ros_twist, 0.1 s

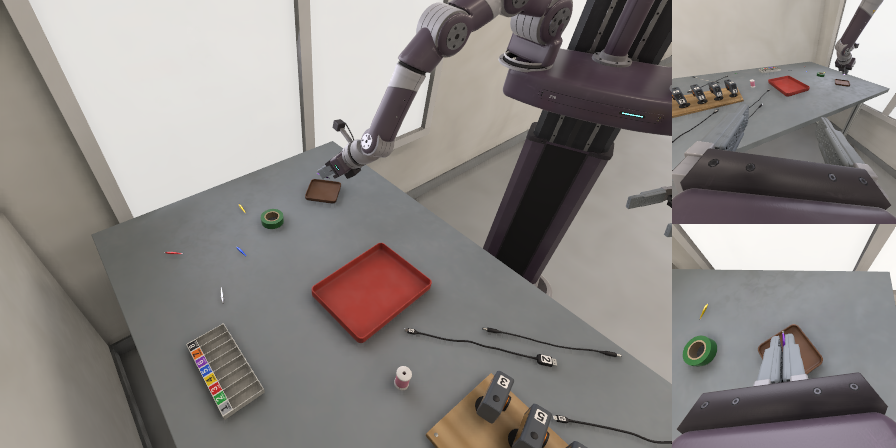R 412 -580 901, -7 -72 -69, -100 9 1, 7. L 334 165 1022, 61 -77 -18, -79 -59 -16, 94. Base. Camera 1168 -98 1541, -63 -37 -69, -51 86 1

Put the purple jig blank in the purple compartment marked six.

right_twist: {linear: {x: 0.004, y: 0.011, z: 0.051}, angular: {x: 0.00, y: 0.00, z: 0.00}}
right_gripper: {position: 0.000}
left_twist: {linear: {x: 0.000, y: 0.000, z: 0.000}, angular: {x: 0.00, y: 0.00, z: 0.00}}
left_gripper: {position: 0.094}
cmd_vel: {linear: {x: 0.000, y: 0.000}, angular: {z: 0.00}}
